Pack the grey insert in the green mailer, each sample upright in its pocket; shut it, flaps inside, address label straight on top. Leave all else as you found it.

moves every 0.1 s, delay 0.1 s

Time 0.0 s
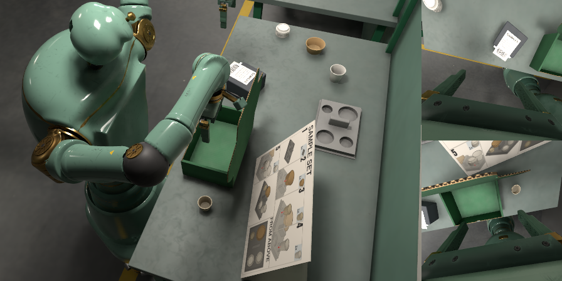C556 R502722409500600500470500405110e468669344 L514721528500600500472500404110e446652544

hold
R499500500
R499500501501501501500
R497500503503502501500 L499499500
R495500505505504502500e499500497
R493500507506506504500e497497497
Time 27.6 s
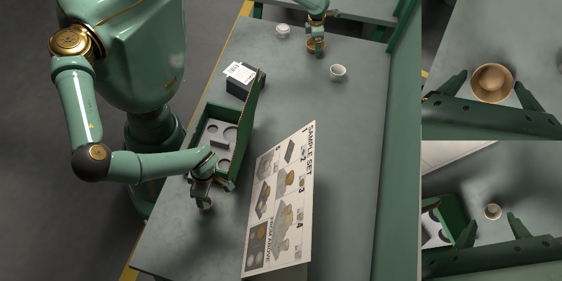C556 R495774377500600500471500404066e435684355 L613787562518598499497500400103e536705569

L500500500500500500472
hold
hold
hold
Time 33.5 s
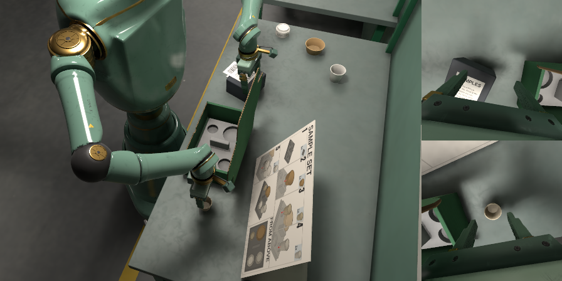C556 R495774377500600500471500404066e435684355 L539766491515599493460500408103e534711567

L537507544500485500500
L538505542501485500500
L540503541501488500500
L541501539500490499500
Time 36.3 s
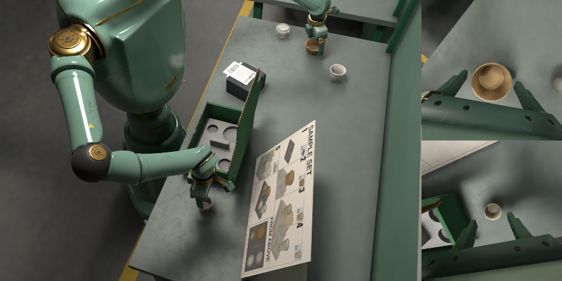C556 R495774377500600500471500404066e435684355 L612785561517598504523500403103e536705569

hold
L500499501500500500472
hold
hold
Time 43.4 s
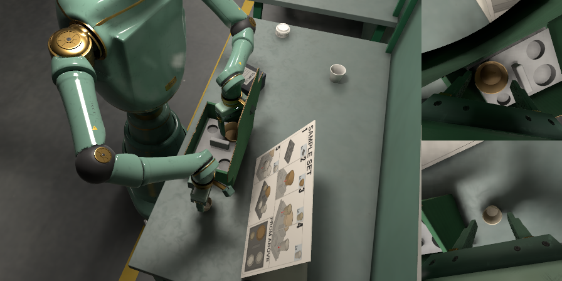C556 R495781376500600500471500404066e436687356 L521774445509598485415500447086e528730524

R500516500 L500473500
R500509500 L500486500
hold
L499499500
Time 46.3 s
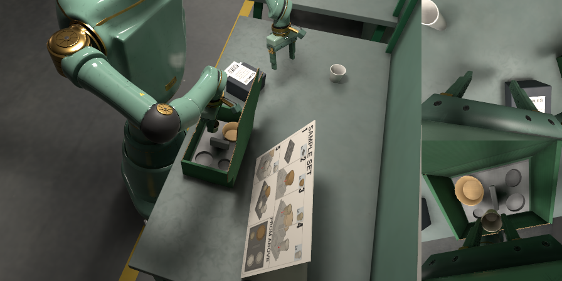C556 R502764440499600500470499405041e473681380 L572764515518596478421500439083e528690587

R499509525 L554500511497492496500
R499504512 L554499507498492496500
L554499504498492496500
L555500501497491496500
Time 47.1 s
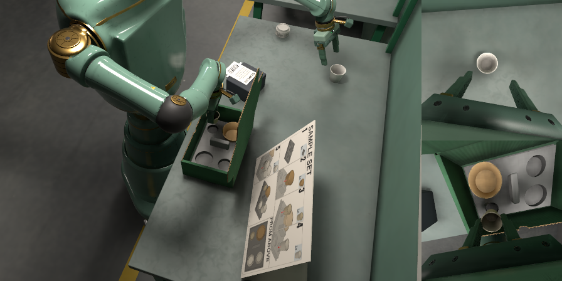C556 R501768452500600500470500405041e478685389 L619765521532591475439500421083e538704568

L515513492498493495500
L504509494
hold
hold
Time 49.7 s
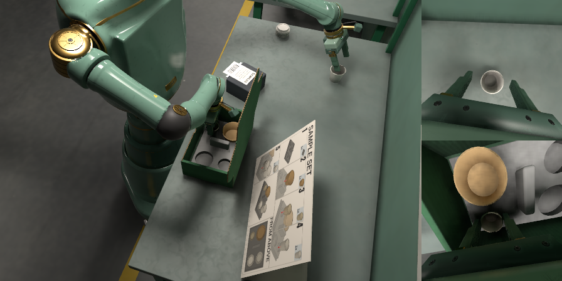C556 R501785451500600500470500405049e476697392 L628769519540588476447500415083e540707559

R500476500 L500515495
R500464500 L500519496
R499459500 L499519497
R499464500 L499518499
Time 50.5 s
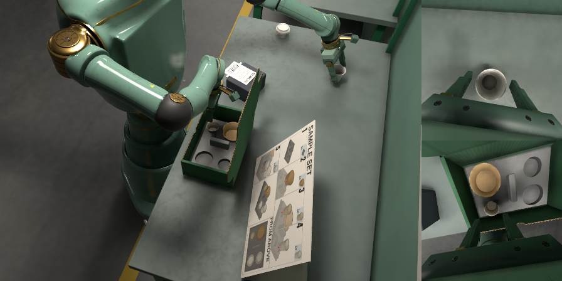C556 R501765451500600500470500405049e478682388 L628781517540588475447500415083e540712552

L500499500500500500470
hold
hold
hold
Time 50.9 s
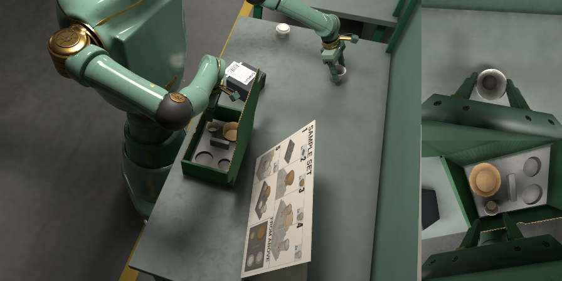C556 R501765451500600500470500405049e478682388 L629781517540588475447500415057e540712552

hold
hold
R496491491 L499487499
R492481479 L497472499
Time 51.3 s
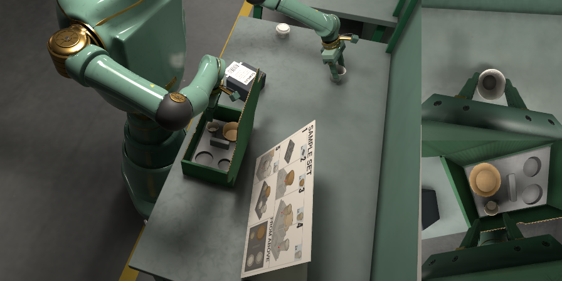C556 R501765452500600500470500405049e478682389 L629781517540588475447500415054e540712552

R489473468500501499500 L491458498
R487469461500502499500 L485452495500499500500
R488466457499505498500 L482449494
R489466456498507497500 L481449493
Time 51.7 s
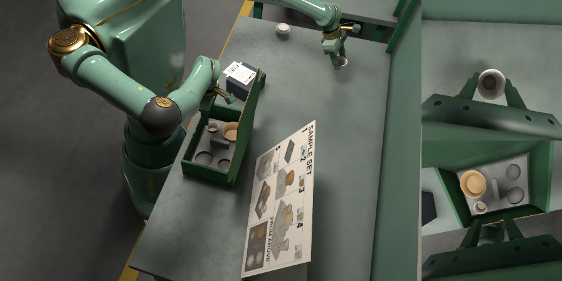C556 R497754439501600500469500405049e470673377 L625765516540588476448501415053e539706562

R489466455498508497500 L477451490499500501500
R489466455498508497500 L473454487
R489466455498508497500 L468458484
R489466456498508498500 L464463482
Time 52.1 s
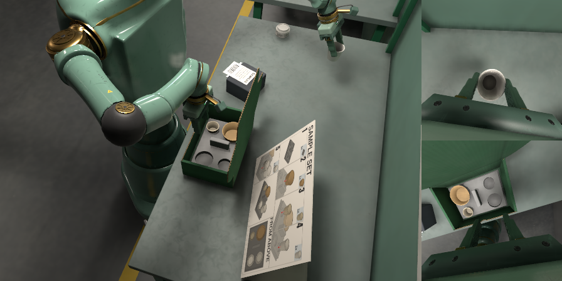C556 R493740420506600497458500409049e453660363 L615745512541588476448500414053e538698572

R489465457498507497500 L460467480500502501500
R489464458497506496500 L459470478501505502500
R489463458496503495500 L457472477502506503500
R488462458496501495500 L456474476502507504500
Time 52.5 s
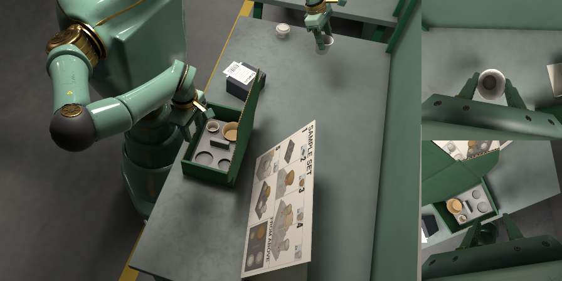C556 R488725402512599494449501414049e432652355 L599730504539589476446501416053e537692576

R487461460496501494500 L456476476502506503500
R488460460495501493500 L455477476502506503500
R488460460494501493500 L454478476501506503500
R489463460494501493500 L454480475501506503500
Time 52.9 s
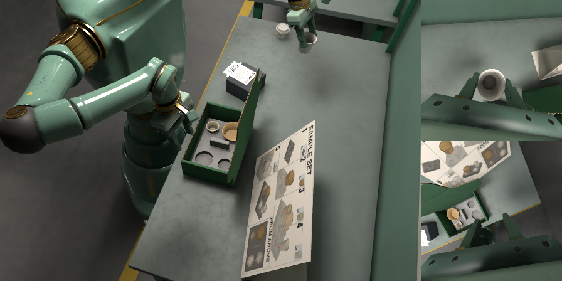C556 R483708385521597489448501414049e409651353 L580720494534591475439501421053e540689574

R493473464496502494500 L454481474502506503500
R496483471497502496500 L453482472502506503500
R499492482 L453485471502506503500
R500497494499501500500 L453488471502506503500
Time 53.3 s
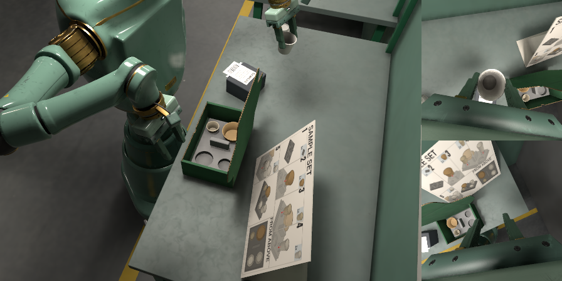C556 R479696370529594483447501415049e396654354 L561712483529592474433501426053e546686565

L453491470502506503500
L454494469502507503500
R499500500 L455498466e513491450
L456503465500501501500e508493444
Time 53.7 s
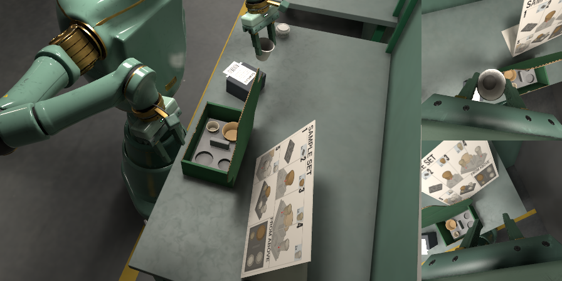C556 R479696368529594482446500416049e396654354 L541708471524594475426501432053e553681548

L460509464499497500500e504494443
L463514464498494498500e499496441
L467521463497492498500e494502442
L471526463497492498500e489508446
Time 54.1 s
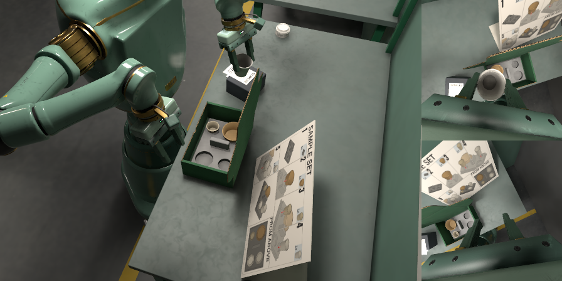C556 R479696368529594482446500416049e395654354 L524712456526593475429501430053e555678523

L476532464497492498500e485516452
L480535466497492497500e482523457
L483538467497492498500e480528463
L486540467497491498500e478531468
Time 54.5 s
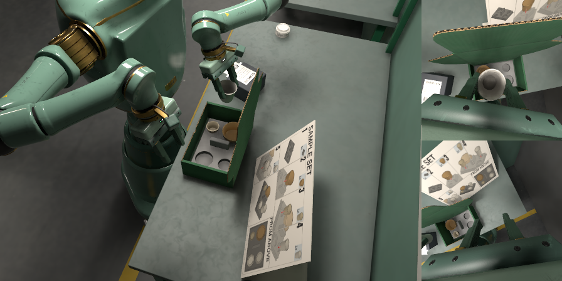C556 R479696368529594482446500416049e395654354 L514725440533591476438501421053e549684501

L489541467497491497500e475533472
L492542468497491497500
L495544470497494498500
L499545472498497499500
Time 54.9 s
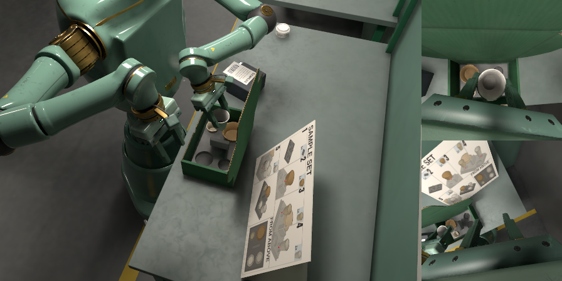C556 R479696368529594482446500416049e395654354 L509742426540589478449501414053e538696489

L505546474
L510544477499500500500
L511536484
L509525490
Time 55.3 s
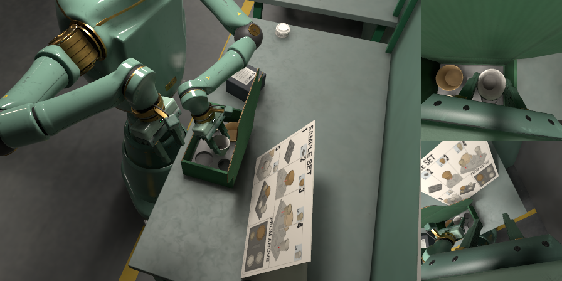C556 R479696368529594482446500416049e395654354 L511762414541588479452501412053e529708485

L506513496
hold
hold
hold
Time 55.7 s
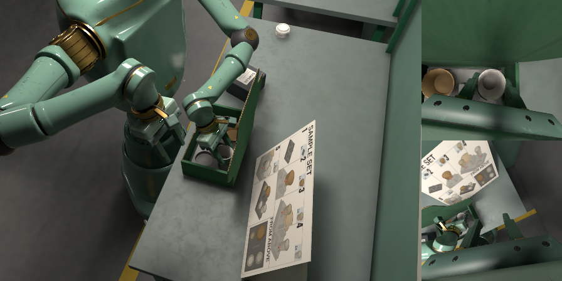C556 R479696368529594482446500416049e395654354 L513768412541588478452500412053e527711485

hold
hold
hold
L501500501
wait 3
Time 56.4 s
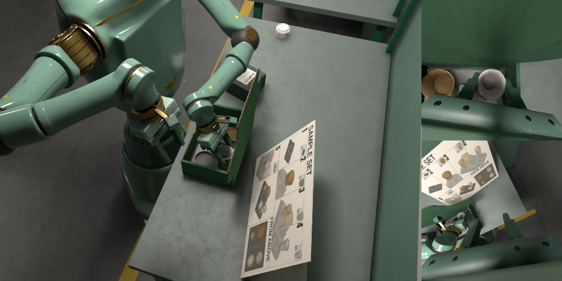C556 R479696368529594482446500416049e395654354 L514768412541588478452500412053e528711486

L501511501
L502521502
L502521501
L501516500
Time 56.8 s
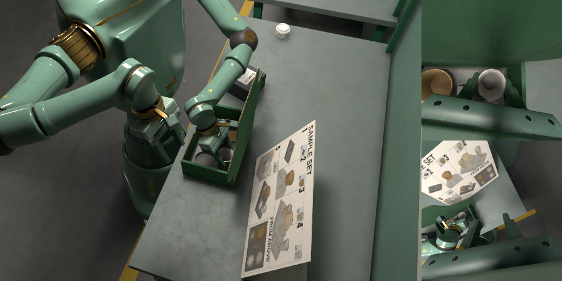C556 R479696368529594482446500416049e395654354 L514774412541588478452500412053e527713486

L499514501
L499512501500500500509
L500507500
L500502500
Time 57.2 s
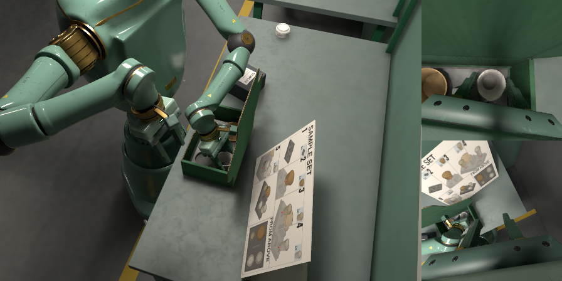C556 R479696368529594482446500416049e395654354 L514780412541588478452500412062e525716487

hold
hold
hold
L500486500
L500472501500500500505e510488499
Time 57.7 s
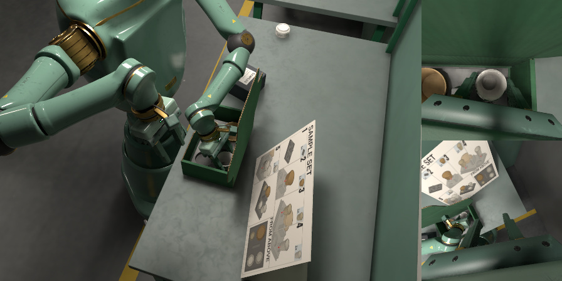C556 R479696368529594482446500416049e395654354 L514780412541588478452500412062e524716487

L498463506500502500500e515484502
L496462514501504501511
L495474531501508502500
L496490546502512502505
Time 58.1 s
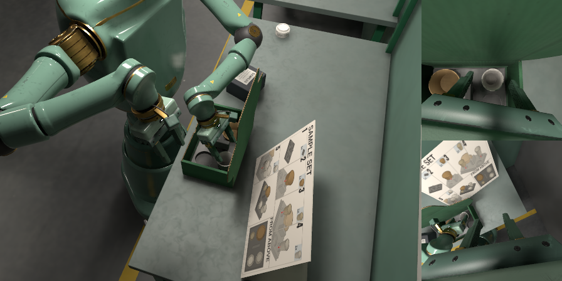C556 R479696368529594482446500416049e395654354 L513765416539589476448500414078e530711488

L503499554502512502500
L511501555503510502500
L515501554504511503500
L518501553505512503500e521486557
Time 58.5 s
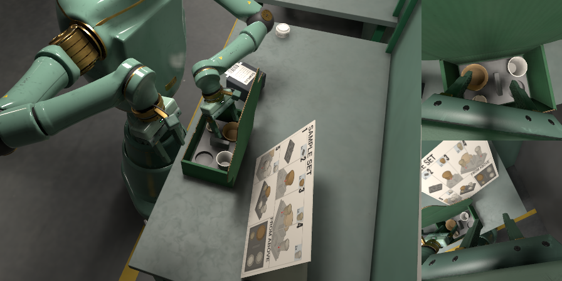C556 R479696368529594482446500416049e395654354 L515764439532591473434500424083e541710507

L520501553506512503500
L521501554506512504500
L522501553505511504500
L522501553504510503500
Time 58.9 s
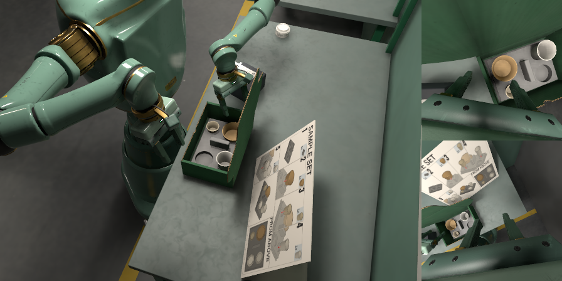C556 R479696368529594482446500416049e395654354 L524764461522594475422501437083e548704533

L523502553504510502500
L524502552505510503500
L525502551505509503500
L526502550504509503500
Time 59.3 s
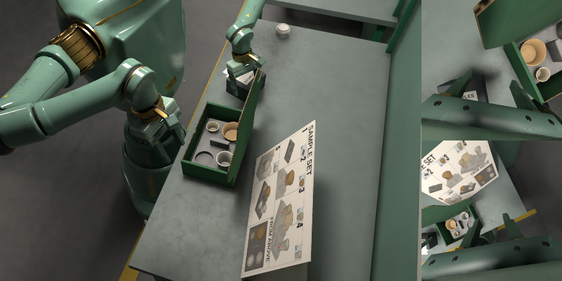C556 R479696368529594482446500416049e395654354 L533765483514596478414501450083e546695559

L527502550504510503500
L528502550504511502500
L529503549503511501500
L530504547502511501500
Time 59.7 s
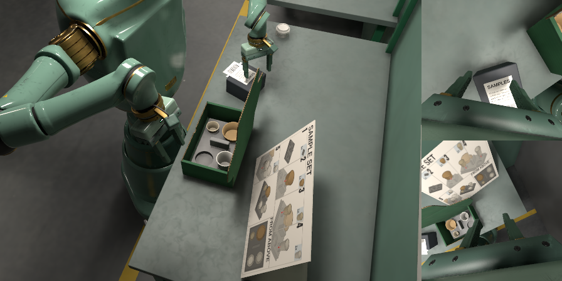C556 R479696368529594482446500416049e395654354 L545766505508598481407500463083e537684579

L531505546501511500500
L533505545501511500500
L534505545500512499500
L535506543500512499500
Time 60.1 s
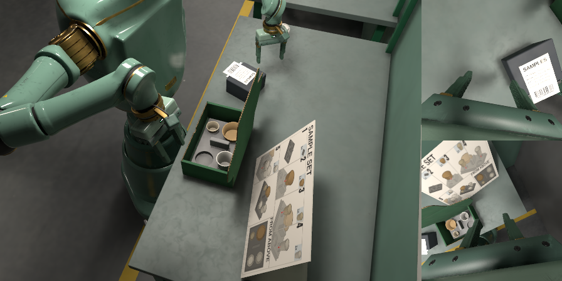C556 R479696368529594482446500416049e395654354 L559768524503598481402499478083e529678589

L535507543500512499500
L535507543500512500500
L533507544500513500500
L530507546501514499500
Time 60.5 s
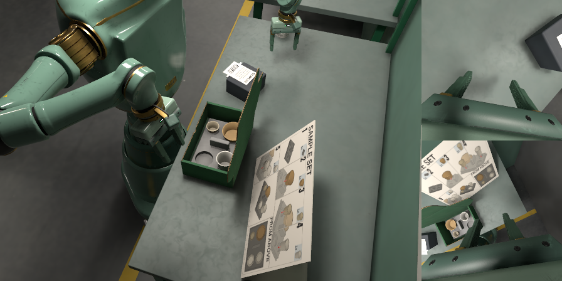C556 R479696368529594482446500416049e395654354 L574771542500598480400499496083e526677591

L525507549501515499500
L520506551500515499500
L512504554501512499500
L505504556502509499500
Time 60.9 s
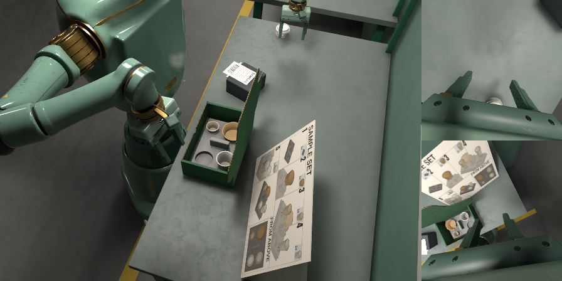C556 R479696368529594482446500416049e395654354 L584774563496598480401500517083e528679589

L495503555502507499500
L489502551502506499500
L487500541502505500500
L489500527501503500500
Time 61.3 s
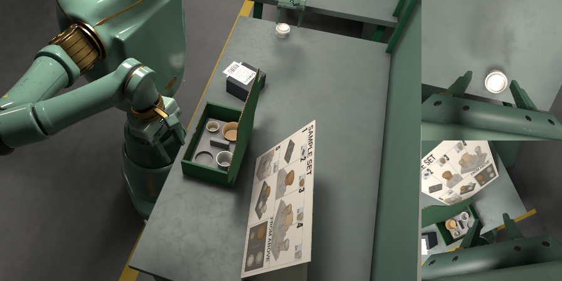C556 R479696368529594482446500416049e395654354 L581775587495598483404500528083e526678591

L494499513
L498499504
hold
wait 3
L499500499
